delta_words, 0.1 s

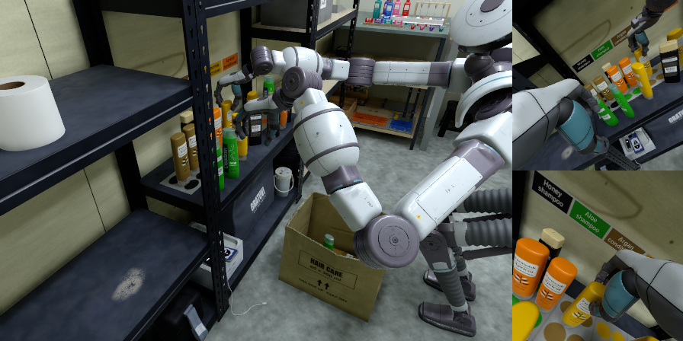R -127 554 1343, -15 99 7, -90 -17 40, 33, tips 21 31 153, 30 84 154, 6 84 154. L -1 494 938, -13 99 7, 87 15 -46, 60, tips 21 -17 153, 30 -98 154, 6 -98 154. Base. Camera 1339, 0 55 83, 100 0 0

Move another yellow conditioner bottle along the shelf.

R right 1 up 12 away 3 tipaway 0 close 15t504532490i499479494m500489497 L right 0 open 1t500500500m500500500
